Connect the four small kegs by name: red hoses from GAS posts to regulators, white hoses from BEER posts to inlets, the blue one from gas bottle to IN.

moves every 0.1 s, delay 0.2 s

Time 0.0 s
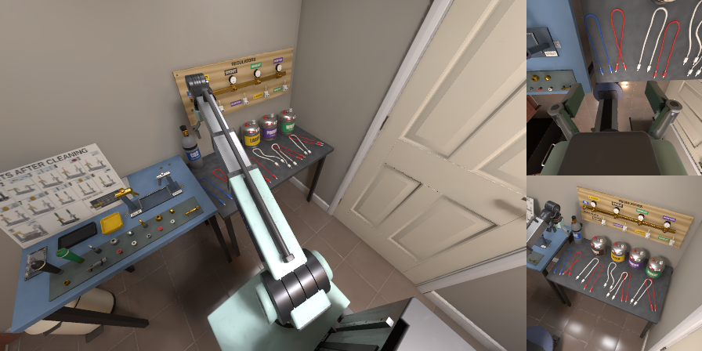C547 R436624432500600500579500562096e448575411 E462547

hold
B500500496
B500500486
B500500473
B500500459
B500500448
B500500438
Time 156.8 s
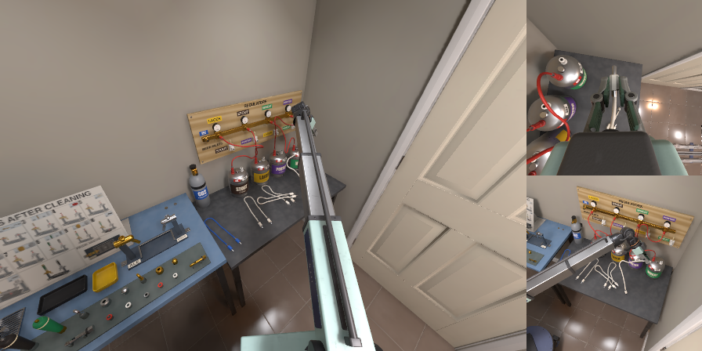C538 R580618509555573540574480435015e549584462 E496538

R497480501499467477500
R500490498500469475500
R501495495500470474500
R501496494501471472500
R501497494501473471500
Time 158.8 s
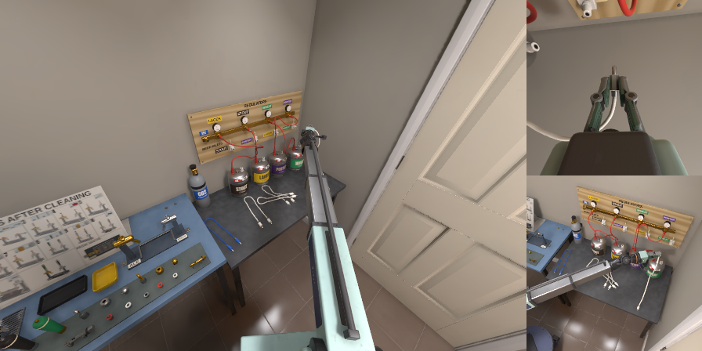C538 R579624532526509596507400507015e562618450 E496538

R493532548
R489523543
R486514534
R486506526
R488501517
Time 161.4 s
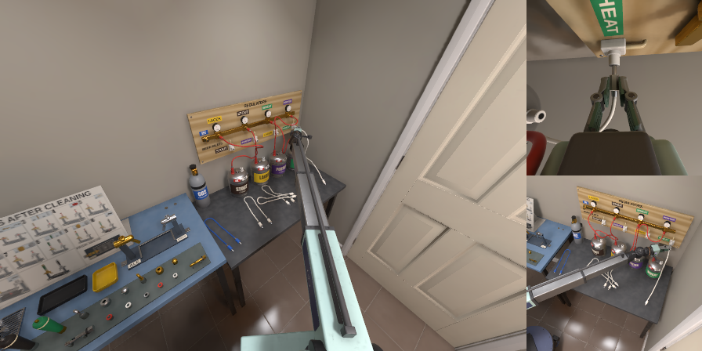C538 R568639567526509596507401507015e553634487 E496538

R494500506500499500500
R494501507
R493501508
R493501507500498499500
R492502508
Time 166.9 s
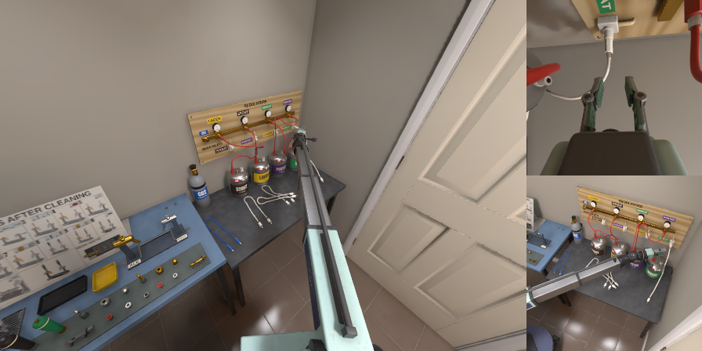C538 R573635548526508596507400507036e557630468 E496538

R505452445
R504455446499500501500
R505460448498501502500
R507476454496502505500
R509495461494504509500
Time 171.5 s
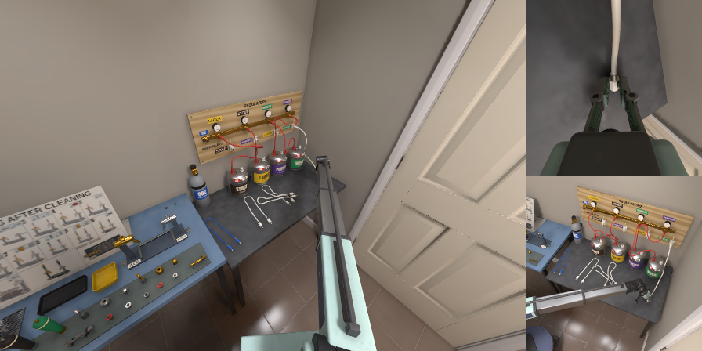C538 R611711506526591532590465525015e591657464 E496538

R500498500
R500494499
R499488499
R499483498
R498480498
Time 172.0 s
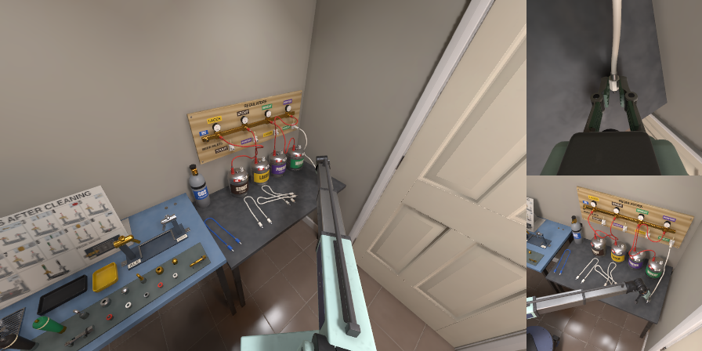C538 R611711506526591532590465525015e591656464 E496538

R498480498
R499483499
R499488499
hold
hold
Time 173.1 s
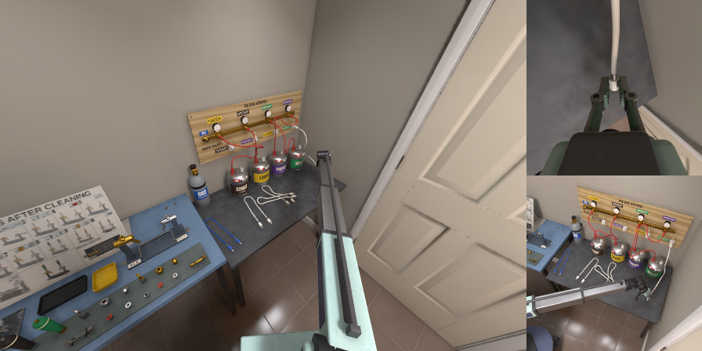C538 R610701505526591532590466525015e590647463 E496538

R477464530517493513500
R474458535521492515500
R472454538523491517500
R471452539524491517500
R471453540524491517500
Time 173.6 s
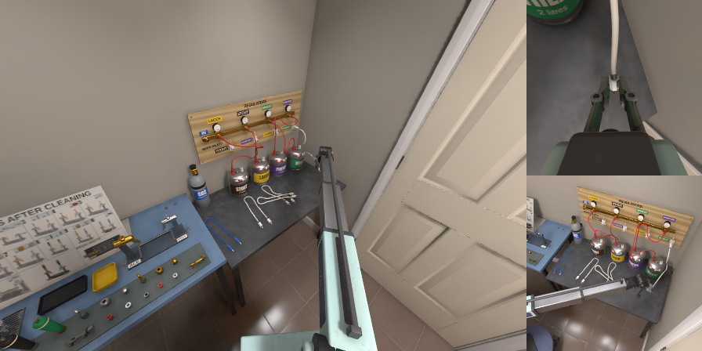C538 R603689516509585552593474527015e592639462 E496538

R470453540523490517500
R471453540523490518500
R471453540523490518500
R472457539522491517500
R473464537520491515500
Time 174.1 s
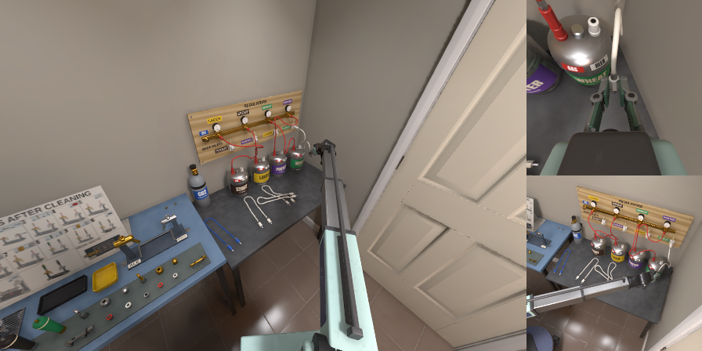C538 R589668533481561577594488533015e594633465 E496538

R476476533516493513500
R480488528512494510500
R484501521
R488508515
R491511510
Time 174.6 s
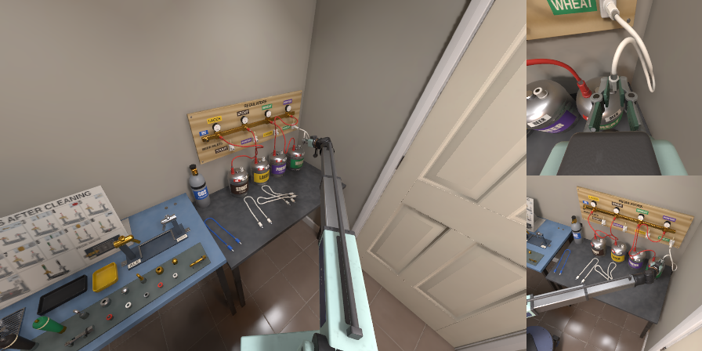C538 R578654549461533586591498542015e595635475 E496538

R494509506501500500500
R497505503
hold
hold
hold
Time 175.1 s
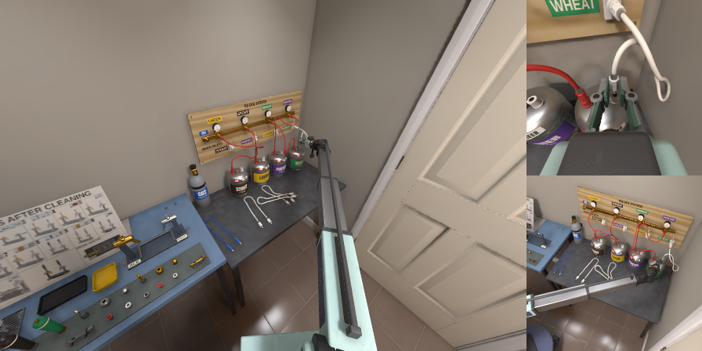C538 R574658553459529586590498544015e593640480 E496538

R499501501
R499503502
R499505502
R500506501
R500506500
R500507500
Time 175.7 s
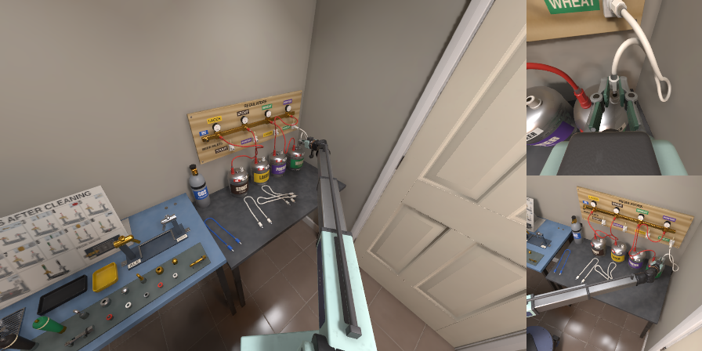C538 R574659554459529586590498544015e592641480 E496538

R500507500
R500507501
R500507501
R500508501
R500509501
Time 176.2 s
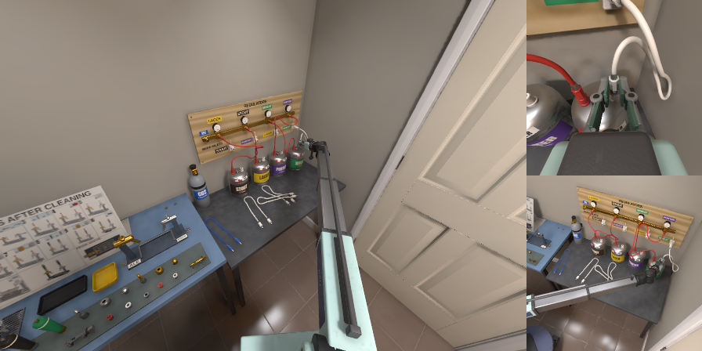C538 R574662554459529586590498544015e592644480 E496538

R499511501499499500500
R499512502
R499512502
R499512503498500499500
R499514503
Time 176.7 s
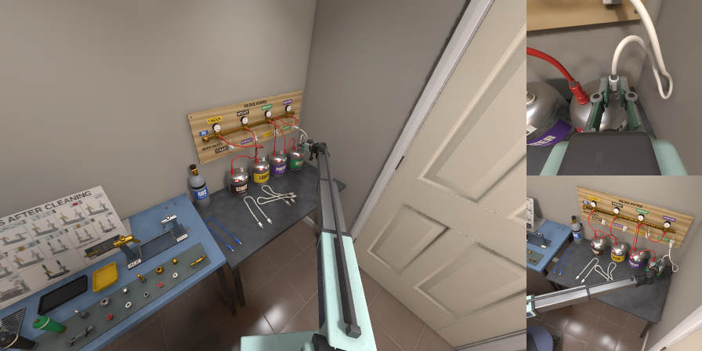C538 R574663554458528586590498544015e593646481 E496538

R499515504
R499517504
R499519504497499499500
R499521505
R499521505
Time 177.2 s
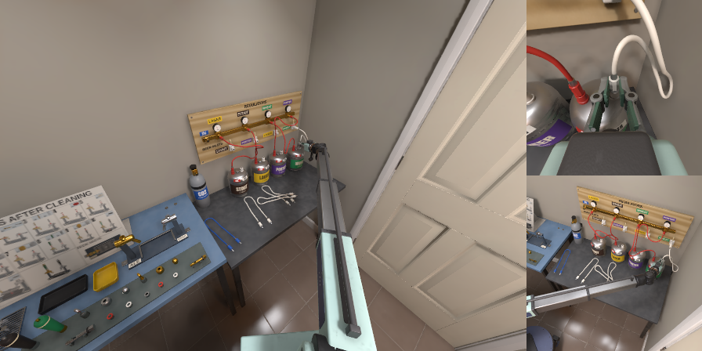C538 R574664555458528587590498544015e593647482 E496538

R499521505
R499523505
R499526505
R499528506
R500505504499500500500
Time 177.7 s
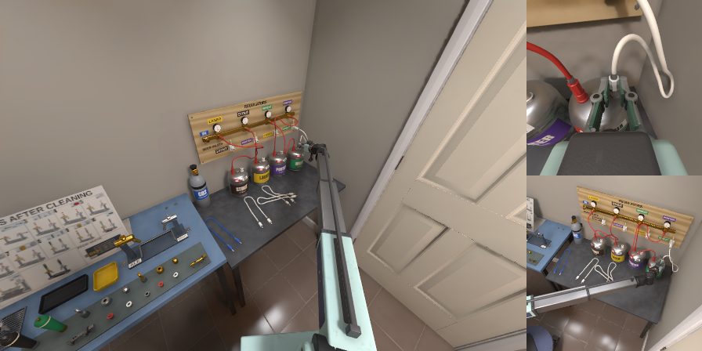C538 R575665555458528586590499544015e593648483 E496538

hold
hold
hold
hold
hold
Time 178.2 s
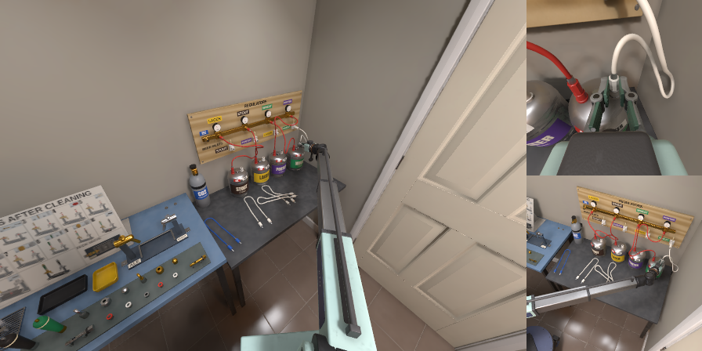C538 R574665554458527586590499544015e593648481 E496538

R500501501
R499498499500500500500
R499497499
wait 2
R499497499500500500521
hold
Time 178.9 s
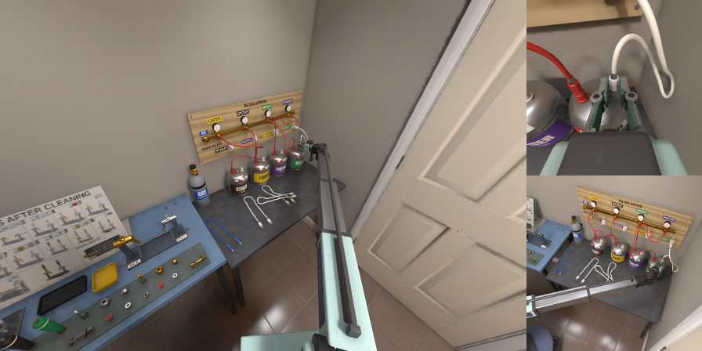C538 R574665554458528586590499544015e593647480 E496538

hold
hold
hold
hold
R502501498
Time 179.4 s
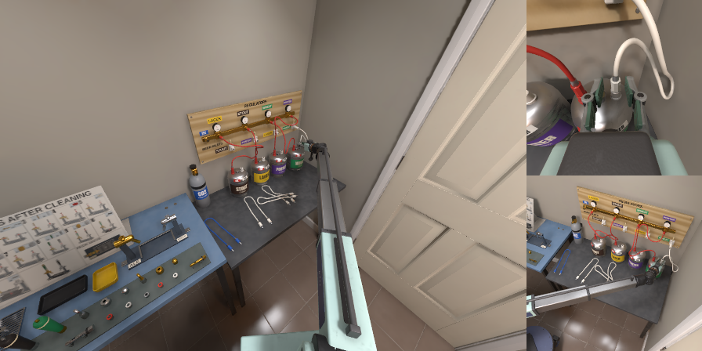C538 R574664554458528586590499544036e593646480 E496538

R504501494
R507501486
R512501475
R519503463498501501500
R526505453494503502500
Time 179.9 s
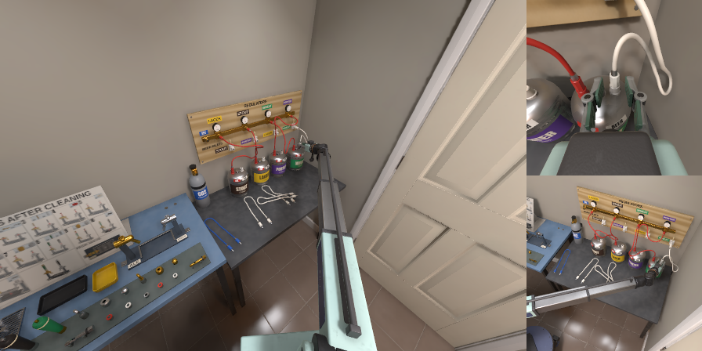C538 R576664551458528586590499544036e594647478 E496538

R533506445487507505500
R537506441480512507500
R535507441474517510492
R528509443470522511500
R511511447469526511500
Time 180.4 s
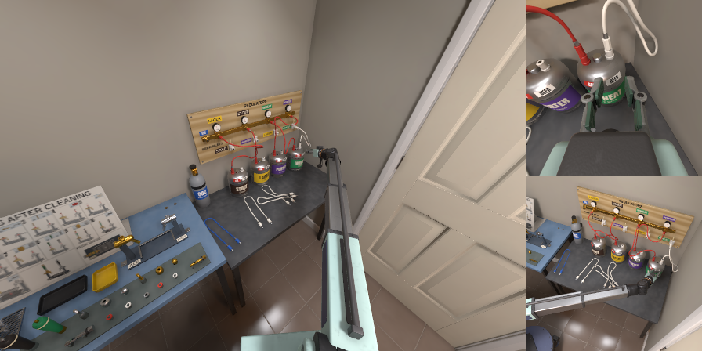C538 R589666528464540584593512534036e601644459 E496538

R492514450469528510500
R472517452470530509500
R457519455472532508500
R449520456474534507500
R445522456475536505500
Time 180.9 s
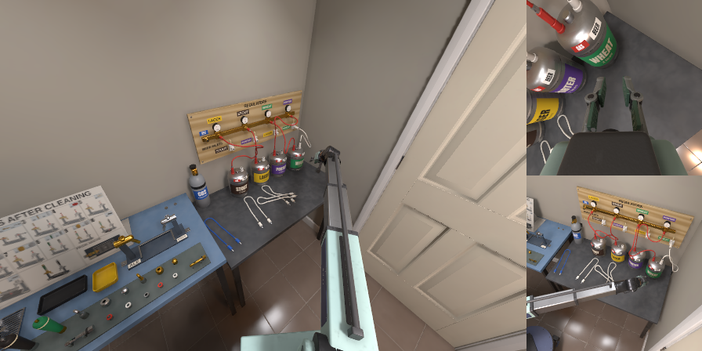C538 R588672505486571569593533485028e593632443 E496538

R444523456476537503500
R444522457478538501500
R445522457480538499500
R445523457482538497500
R450524460484536495500
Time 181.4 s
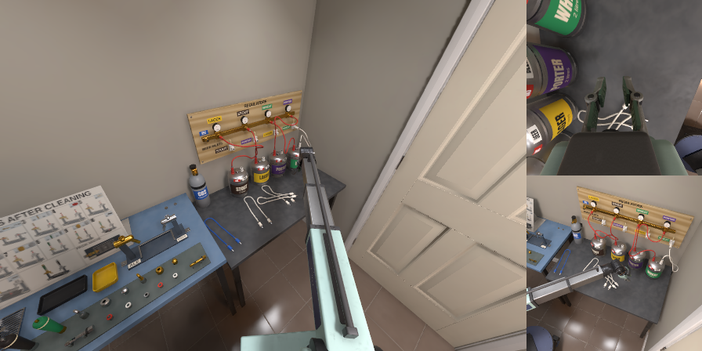C538 R564682486511591540567522429028e559630438 E496538

R458527466487532494500
R470529476490524495500
R483530485494516497500
R493526492497509499500
R499519497
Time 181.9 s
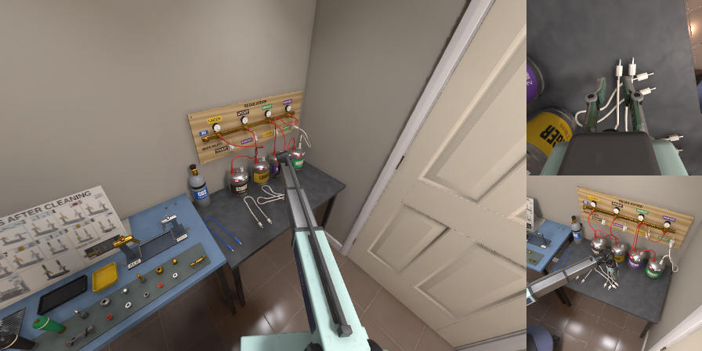C538 R546693471530595511527502404028e531637439 E496538

R501512499499501500500
hold
hold
hold
R501504501
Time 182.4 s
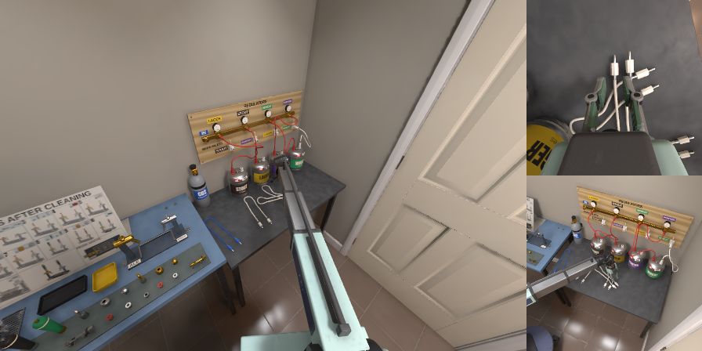C538 R545700469532595507522500402028e529644441 E496538

R503509502500501501500
R505516503500501502500
R507520504500502502500
R507521504499501502500
R506519503
R504514502500500501500
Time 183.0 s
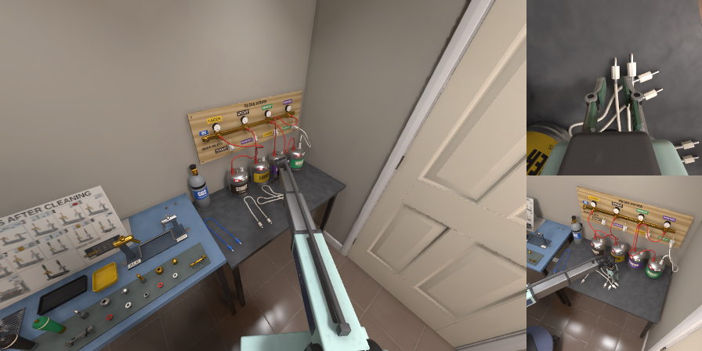C538 R546704470530595507521500402028e531648442 E496538

R503508501
R502504500
hold
R500501499
R500501499
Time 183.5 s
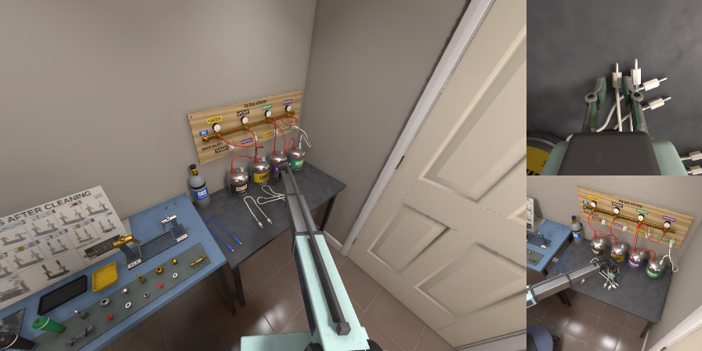C538 R548710471529596506520500402028e533653443 E496538

R501503499
R502504499
R502506499
R502507500
hold
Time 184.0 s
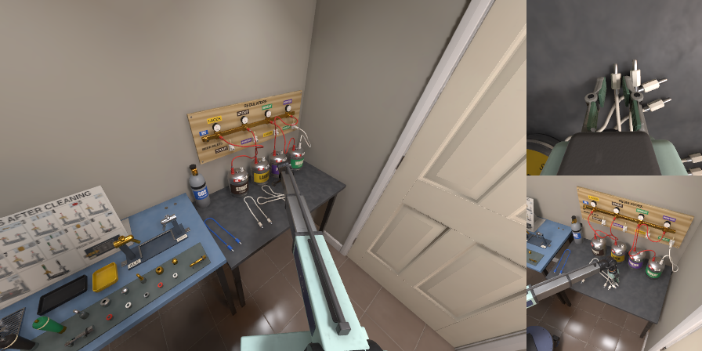C538 R549711471529596506520500402028e534654443 E496538

hold
hold
R500500500500500500472
hold
hold
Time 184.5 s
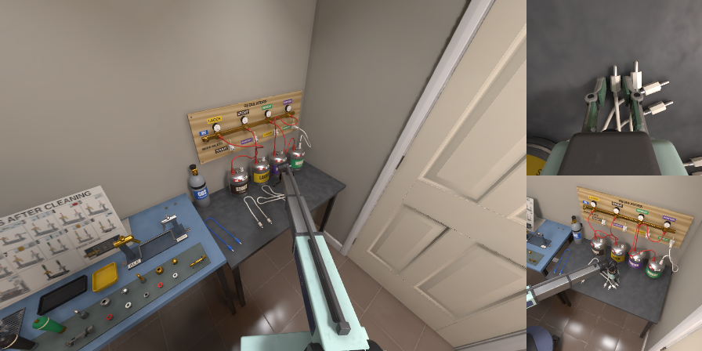C538 R549713471529596506520500402028e534655443 E496538

hold
hold
hold
R500498500
R500496499
R500491499
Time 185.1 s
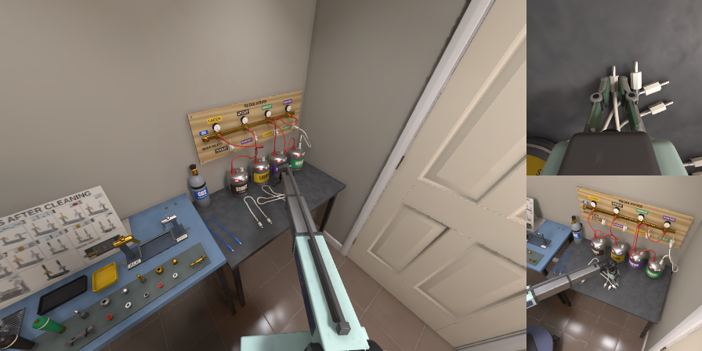C538 R549713471529596506520500402016e534655443 E496538

R499486499
R498481500
R498479500
R498481500
R499485500
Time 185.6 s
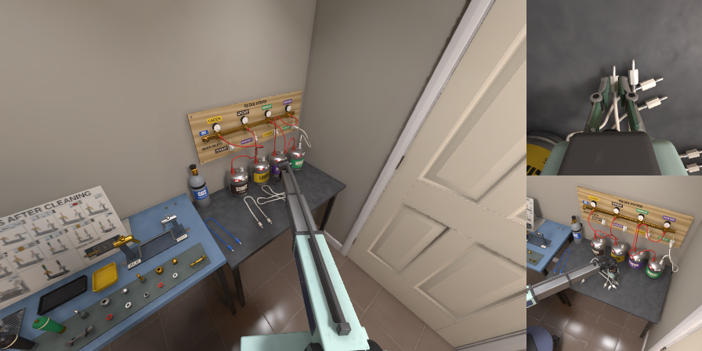C538 R549708471529596506520500402016e534652442 E496538

R499491500
hold
hold
hold
R500495500500497499500
